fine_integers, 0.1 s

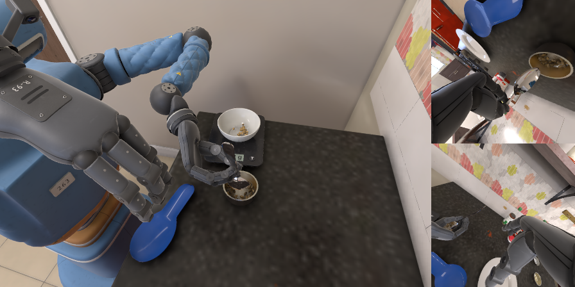R 540 -114 327, 0 0 -100, 100 0 0, 96, tips 17 -13 122, 29 106 124, 6 107 125, -18 107 121. L 636 46 164, 100 -4 -4, 5 89 46, 0, tips 17 -41 123, 24 -53 124, 6 -53 124, -13 -53 119. Camera 720 -222 549, -28 62 -74, 94 34 -6
54031,-11358,32719,-22196,-22218,39,9600,1682,-1268,12194,2905,10594,12350,560,10698,12462,-1797,10677,12109,63619,4577,16416,4109,15694,3401,0,1677,-4068,12296,2406,-5342,12439,560,-5321,12362,-1313,-5295,11947

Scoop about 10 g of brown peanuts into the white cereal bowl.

54015,-11387,32722,-22200,-22225,27,9600,1682,-1267,12194,2905,10594,12351,560,10697,12462,-1797,10676,12109,63658,4810,15806,4029,15515,2972,35,1928,-6763,11000,2206,-3445,11523,560,-4510,11906,-1311,-5077,11850
